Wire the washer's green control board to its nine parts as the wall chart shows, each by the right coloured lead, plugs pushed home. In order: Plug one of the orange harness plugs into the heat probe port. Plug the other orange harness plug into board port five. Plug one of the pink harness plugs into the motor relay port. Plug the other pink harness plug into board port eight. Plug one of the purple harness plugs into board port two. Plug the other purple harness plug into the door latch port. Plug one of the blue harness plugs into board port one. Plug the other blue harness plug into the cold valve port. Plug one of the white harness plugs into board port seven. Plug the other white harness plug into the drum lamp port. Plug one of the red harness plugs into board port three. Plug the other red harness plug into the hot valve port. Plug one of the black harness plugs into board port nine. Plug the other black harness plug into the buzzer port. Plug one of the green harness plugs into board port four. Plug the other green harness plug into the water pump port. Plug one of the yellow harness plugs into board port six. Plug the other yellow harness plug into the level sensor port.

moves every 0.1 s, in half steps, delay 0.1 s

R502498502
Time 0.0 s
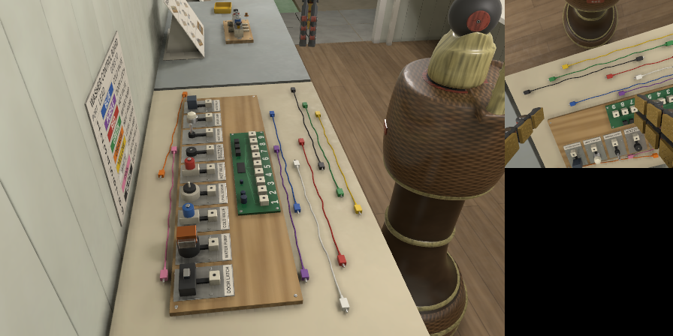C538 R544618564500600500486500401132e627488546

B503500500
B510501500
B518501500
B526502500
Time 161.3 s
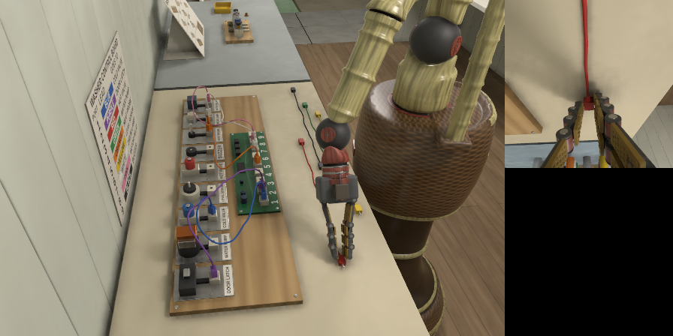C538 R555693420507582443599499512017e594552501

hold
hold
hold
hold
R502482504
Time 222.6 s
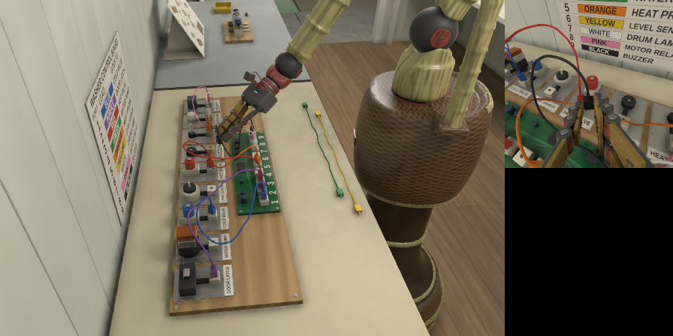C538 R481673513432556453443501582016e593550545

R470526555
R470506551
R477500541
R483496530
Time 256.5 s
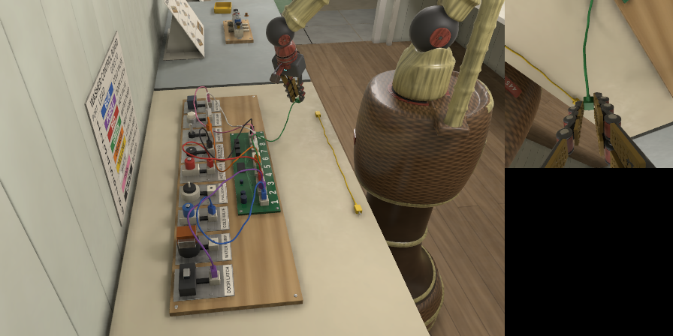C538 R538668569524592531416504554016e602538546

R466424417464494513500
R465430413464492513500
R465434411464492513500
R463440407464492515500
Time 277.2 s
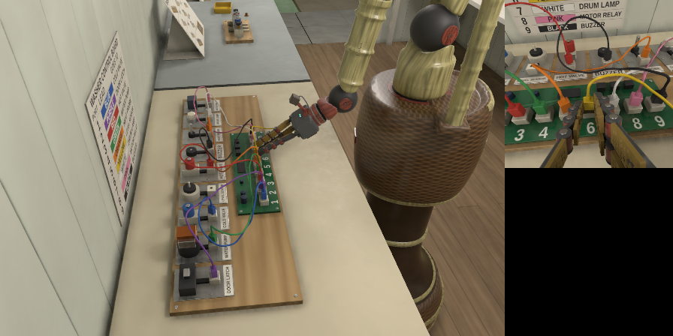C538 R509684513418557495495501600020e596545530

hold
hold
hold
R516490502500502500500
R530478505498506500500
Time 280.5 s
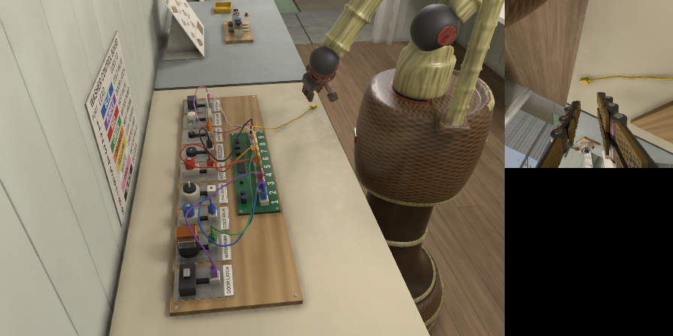C538 R553670576504572569412535469027e615539542

R525506547493574534500
R523510543495574532500
R519514537497568528500
R517520531499562524500
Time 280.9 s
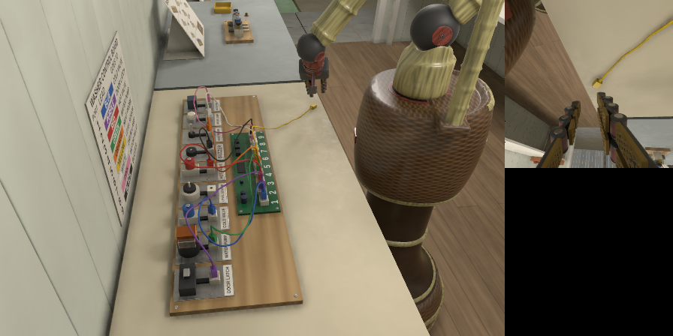C538 R558673586521579558403511521027e613540545

R513530522501548518500
R508538514502532512500
R506534506500516506500
R504524502500506504500
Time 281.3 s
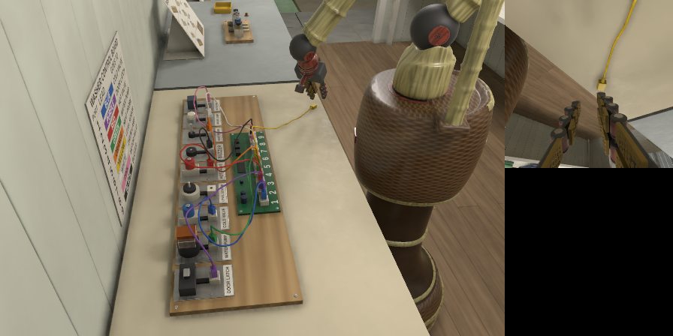C538 R560679590529581550413501549027e606542548

R502510500
Re428458508
hold
R502498502
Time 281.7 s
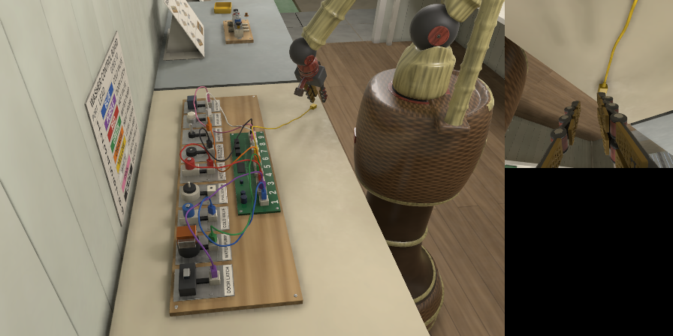C538 R560682590530582550415499552027e603543548

hold
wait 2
R500498500
hold
R502498502
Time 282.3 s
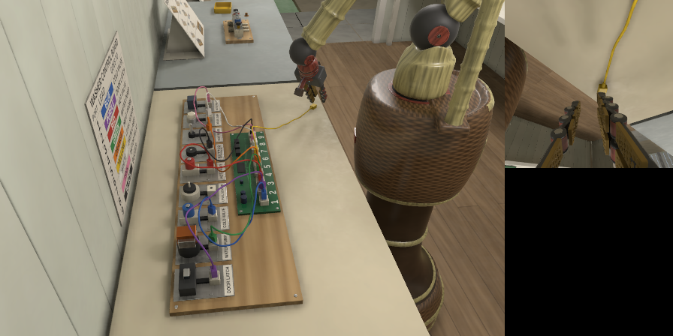C538 R560682590529582550414499552027e603543548

hold
hold
R500500506494500502500
R496502514488498506500
R493504524480498511500
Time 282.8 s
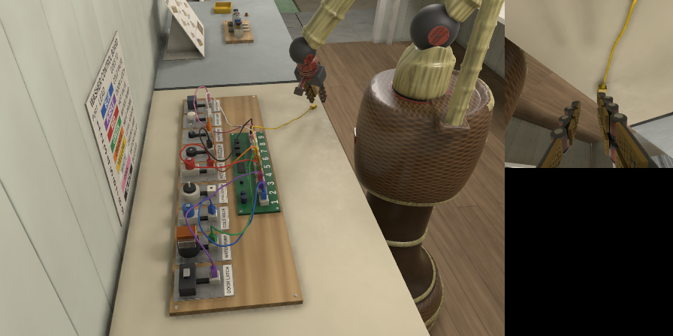C538 R559683591528583547414500551027e603543549

R491506530474498515500
R491516528476498515500
R493526522482498511500
R498530510490498506500
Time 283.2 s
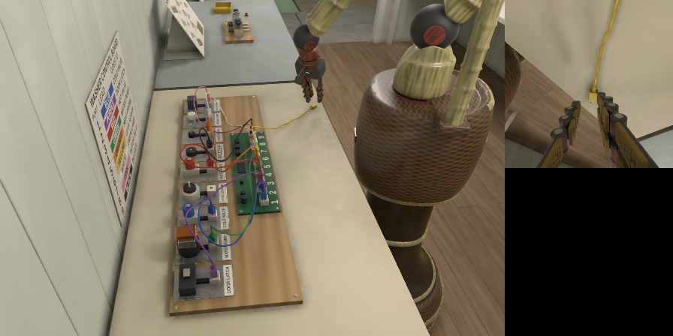C538 R557685595520592534414500550027e606540553

R500526502
R502518500
R502510500
hold
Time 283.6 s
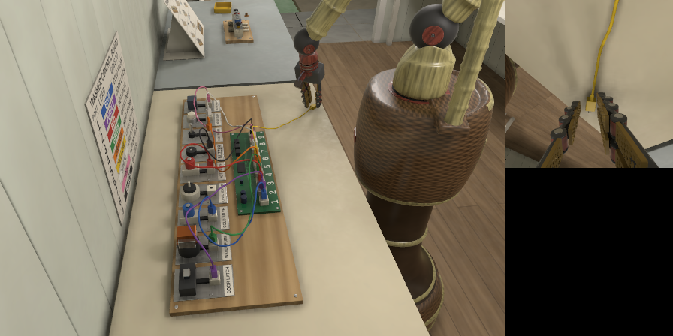C538 R557692597518594530413501550027e603543555

hold
R502498500
hold
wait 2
R506496506
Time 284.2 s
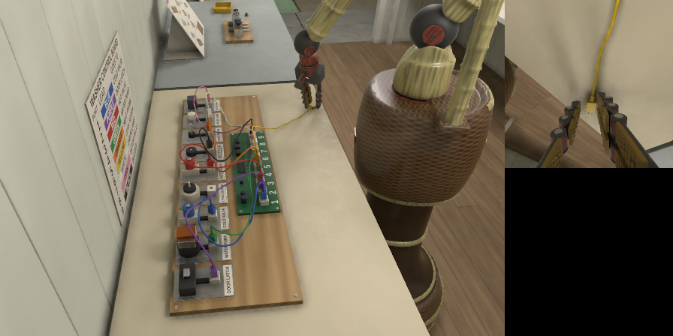C538 R557692597518594530413501549027e603543555

R510496512
hold
hold
hold
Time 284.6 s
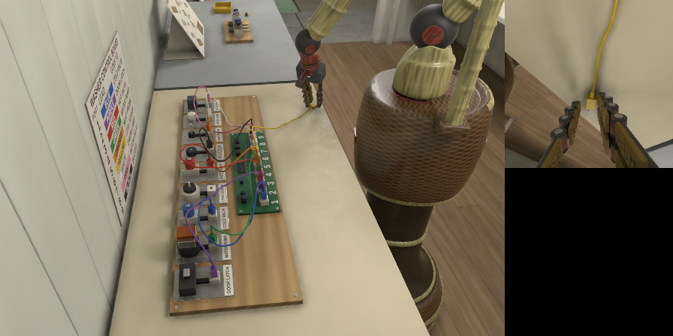C538 R558692598518594530413501550027e603543555

hold
hold
hold
hold
R502498500500500500473
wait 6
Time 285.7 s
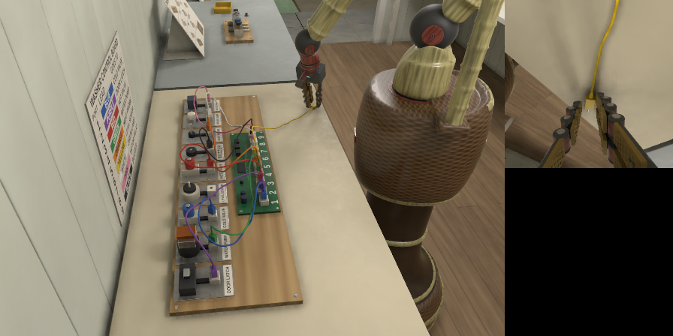C538 R558692598518594530413501550019e603543555

hold
hold
hold
hold
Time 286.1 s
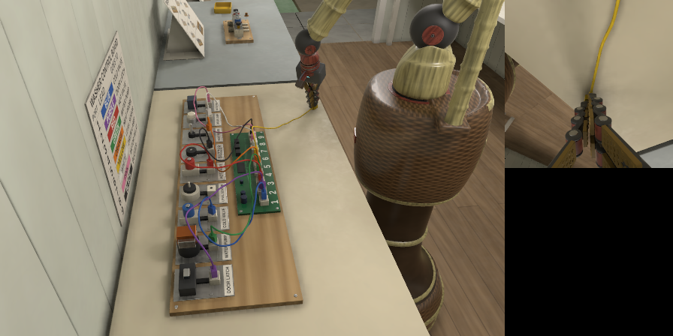C538 R558692598518594530413501550000e603543555

hold
R502496500500500502527
hold
R502498500500500500500
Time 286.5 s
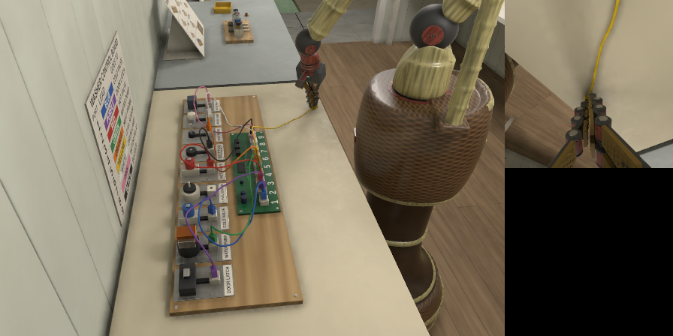C538 R558692598517594530413500550000e603543555

R502498500
hold
hold
hold
